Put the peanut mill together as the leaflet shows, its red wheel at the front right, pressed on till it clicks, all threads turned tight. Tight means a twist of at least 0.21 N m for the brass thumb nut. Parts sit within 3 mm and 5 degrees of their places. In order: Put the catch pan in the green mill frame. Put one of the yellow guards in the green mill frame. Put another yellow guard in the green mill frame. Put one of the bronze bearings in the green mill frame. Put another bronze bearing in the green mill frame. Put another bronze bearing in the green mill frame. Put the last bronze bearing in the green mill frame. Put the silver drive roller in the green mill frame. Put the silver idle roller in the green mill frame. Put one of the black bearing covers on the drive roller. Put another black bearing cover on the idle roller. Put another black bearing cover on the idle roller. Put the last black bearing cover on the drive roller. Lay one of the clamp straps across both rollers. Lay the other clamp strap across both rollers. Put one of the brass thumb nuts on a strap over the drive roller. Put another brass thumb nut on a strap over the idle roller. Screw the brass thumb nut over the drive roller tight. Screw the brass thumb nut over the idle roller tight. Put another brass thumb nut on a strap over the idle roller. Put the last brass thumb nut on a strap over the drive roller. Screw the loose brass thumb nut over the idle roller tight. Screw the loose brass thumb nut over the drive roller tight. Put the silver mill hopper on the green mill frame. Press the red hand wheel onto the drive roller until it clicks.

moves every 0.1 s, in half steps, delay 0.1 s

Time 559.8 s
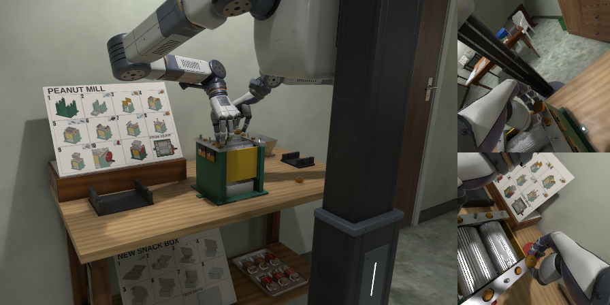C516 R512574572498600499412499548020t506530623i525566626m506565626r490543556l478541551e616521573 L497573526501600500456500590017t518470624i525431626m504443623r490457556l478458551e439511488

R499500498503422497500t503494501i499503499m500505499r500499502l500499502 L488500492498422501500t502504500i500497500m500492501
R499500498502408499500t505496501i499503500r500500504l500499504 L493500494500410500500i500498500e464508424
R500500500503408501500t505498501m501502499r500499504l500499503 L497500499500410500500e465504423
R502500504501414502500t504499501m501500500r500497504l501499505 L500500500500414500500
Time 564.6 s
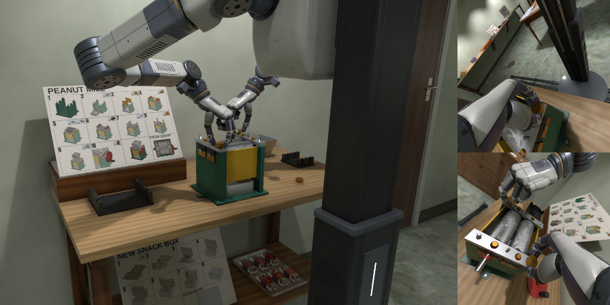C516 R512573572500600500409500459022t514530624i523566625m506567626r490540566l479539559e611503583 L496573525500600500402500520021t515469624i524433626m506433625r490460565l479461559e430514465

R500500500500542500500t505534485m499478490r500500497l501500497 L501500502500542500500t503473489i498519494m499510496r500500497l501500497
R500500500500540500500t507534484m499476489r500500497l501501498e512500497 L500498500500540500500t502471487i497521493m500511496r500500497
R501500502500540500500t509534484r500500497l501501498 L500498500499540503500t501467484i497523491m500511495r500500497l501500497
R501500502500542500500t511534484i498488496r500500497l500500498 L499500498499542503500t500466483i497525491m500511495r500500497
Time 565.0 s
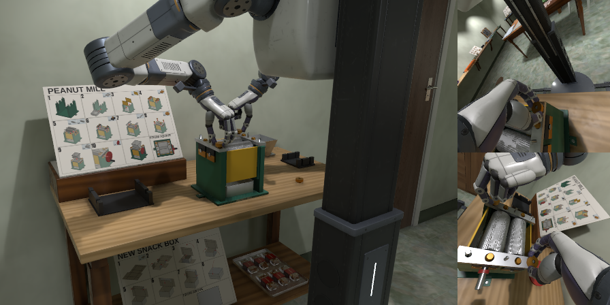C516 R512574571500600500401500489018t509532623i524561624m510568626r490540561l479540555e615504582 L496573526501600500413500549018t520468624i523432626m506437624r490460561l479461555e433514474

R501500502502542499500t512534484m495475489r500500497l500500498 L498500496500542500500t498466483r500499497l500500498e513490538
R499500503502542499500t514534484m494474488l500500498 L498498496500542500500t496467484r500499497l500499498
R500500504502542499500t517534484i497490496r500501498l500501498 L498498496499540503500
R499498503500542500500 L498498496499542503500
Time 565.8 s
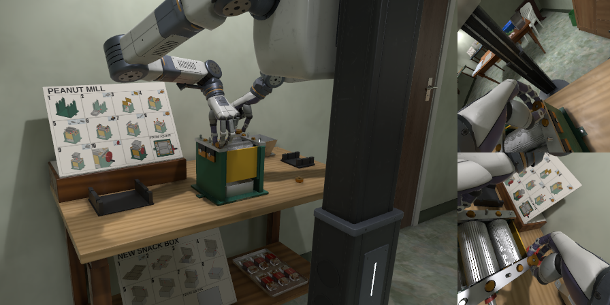C516 R512574571499600500409499541014t505536621i526564624m502566626r490541557l478541551e616515577 L497574526501600500449500586013t528465623i525432626m504441623r490459557l479459552e439512487

Ri495484494m503478490
L493498494500504500500t483470484r499499499
hold
Rt514530486m501480491
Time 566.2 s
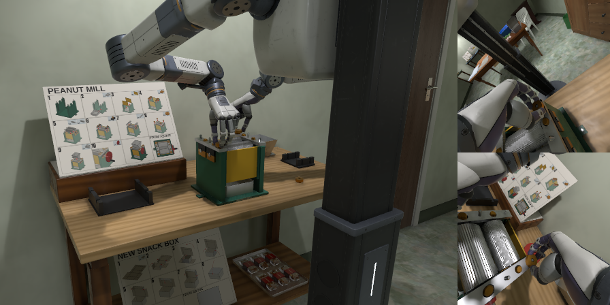C516 R512574572499600500410499543015t506535622i526565625m504565625r490543556l478542551e616515577 L497574526501600500451500587013t527464623i524431626m504440623r490458556l478458551e439512487

Rt509519493i497489497m501488495 Lt491481492i498518495m501504498
R498496496t501503499i499498499m500498499 L494496492t498497499i500503499m500501499
Rt500498500i500502500m500502500 Lt500502500i500498500m500498500
Rt500497500i500504500m500503500 Lt500504500i499496500m500496500
R498490496t502491500i500507500m500506499r500499501l500499501 L495492494t497509501i499494500m500491501r500501502l500501501
R498476496t507489501i499507500m501506499r500499502l501498503 L495476494t491511501i499497499m502488501
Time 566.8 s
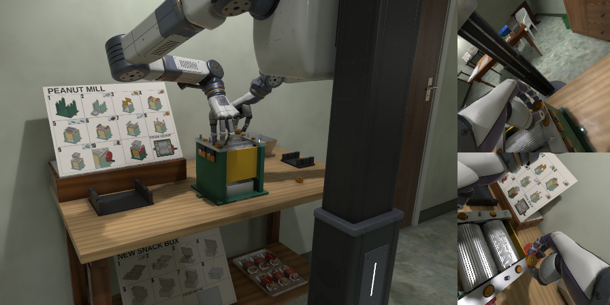C516 R512573572499600500410499543020t505532622i526567625m503568626r490543556l478542551e616515577 L497573526501600500451500587018t528467623i524429627m503439623r490458556l478458551e439511487

R503470512499494498500t507490502i499507500m502507499r500498506l501498505e504472514 L486466493501490502500t490508501i500501499m502489501r500502506l501502505
R512480545499478498500t506494502i498501500m502502500r500499504l500499504 L465466485500470500500t492504501i500503499m503497501l501501504
R531500569499464498500t504498501m502499500 L443476475500450500500t495501501i500503500m502501501l501502504
R561524567500454500500r500500502l500500502 L428482467500438500500r500500502l500500504e440478397
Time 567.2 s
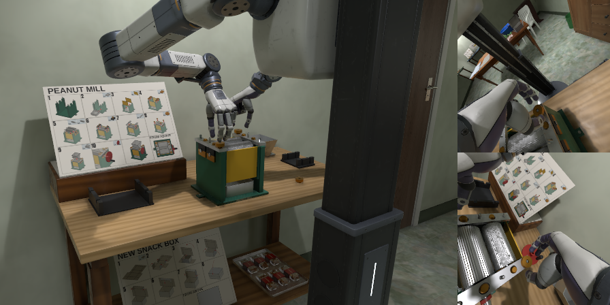C516 R513569577500600500406500534039t513520624i524574625m505575625r490541561l478539556e619507580 L492567524500600500441500581035t518477624i524428625m506427625r490460562l479460555e432508479

R578534552501452502500 L422486463500432500500i500501500r500500502l500500504e444474387
R575534534501462502500r500500502l501500502 L419486462500428500500t499500500r500500502l500500502e454474378
R557524518501472502500r500500502 L422486463499428498500r500500502l501500501e465472378
R542520510500480500500r500500502l500500502 L420488464500430500500r500500502
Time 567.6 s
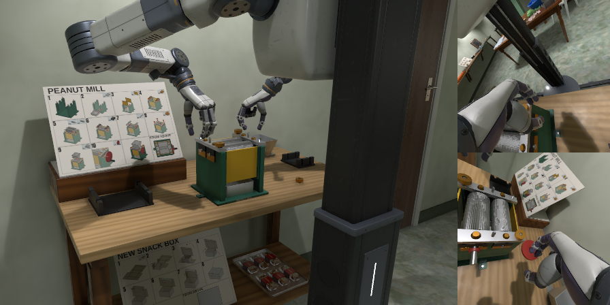C516 R527575586500600500400500506038t515521624i524573625m506573625r490541563l478539558e630500579 L476564517500600500411500545033t516477625i524429625m506429625r490460564l478461559e423503456

R534518507500484500500r500500502l500500502 L423490467500436500500
R531516506499486498500 L439492473500448500500
R540522502499484498500 L455494479500460500500
R560536501500476500500 L467494484500470500500
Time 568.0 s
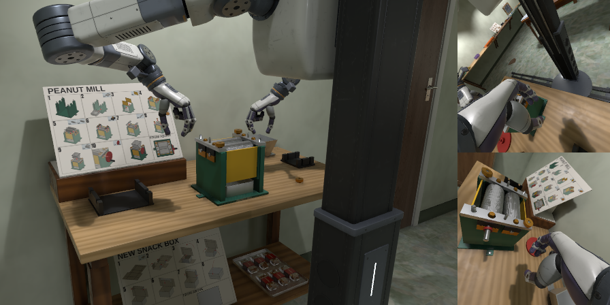C516 R534578587500600500400500494038t515521624i524573625m506573625r490541565l478539560e633499577 L462562511500600500400500505033t515477625i524429625m506429625r490460566l479461559e420498437

R579552495500468500500 L473496488500476500500
R592568485500462500500 L474496490500476500500
R592578470500460500500 L467496486500470500500
R588588456500462500500 L450492477500458500500
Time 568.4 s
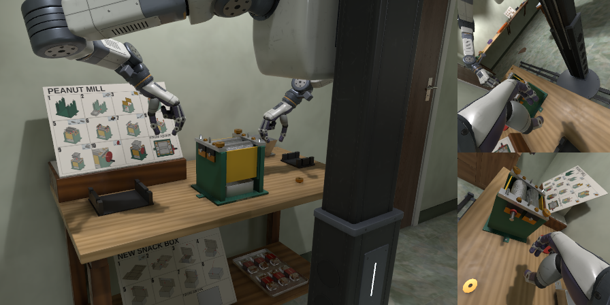C516 R548587586500600500403500476038t515521624i524573625m506573625r490541566l478539560e639500574 L457561509500600500401500489033t515477625i524429625m506429625r490460566l479461559e420495432

R575586448500468500500 L435490468500444500500
R565578449500474500500 L424488464500436500500
R554564454500478500500 L420488464500430500500
R538548467500484500500e501512493 L418488465500430500500
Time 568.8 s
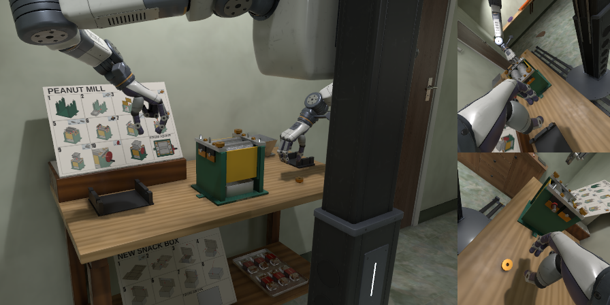C516 R563604576500600500411500455038t515521624i524573625m506573625r490541566l478539560e643505569 L445560503500600500411500455033t515477625i524429625m506429625r490460566l479461559e422488418

R524530480500490500500e499504498 L421488466500430500500
R512514492e499504498 L425490466500434500500
L434490471501442502500
L450492477501456502500
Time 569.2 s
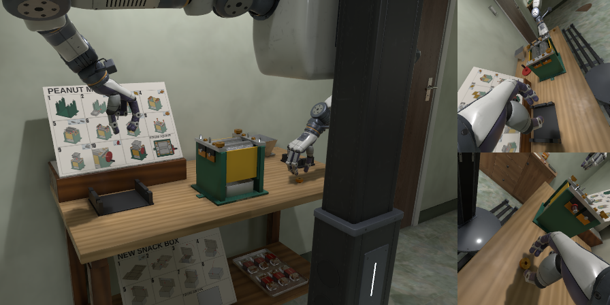C516 R569611571500600500415500448038t515521624i524573625m506573625r490541566l478539560e644507567 L428557495501600500446500416033t515477625i524429625m506429625r490460566l479461559e428477402

R498500501 L467494484500472500500
L486498493500488500500
L496500500
hold
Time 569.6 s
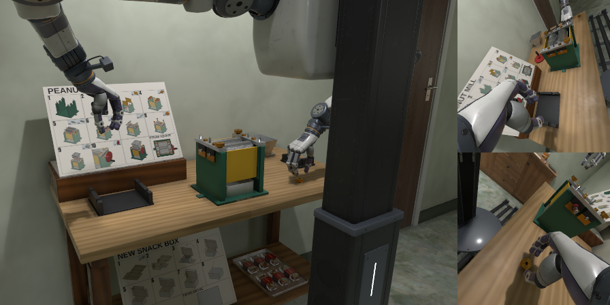C516 R569611571500600500415500448038t515521624i524573625m506573625r490541566l478539560e644507567 L422556493500600500462500408033t515477625i524429625m506429625r490460566l479461559e429474400

L500500500500500500500
hold
R499512498 L500500500
R497526499
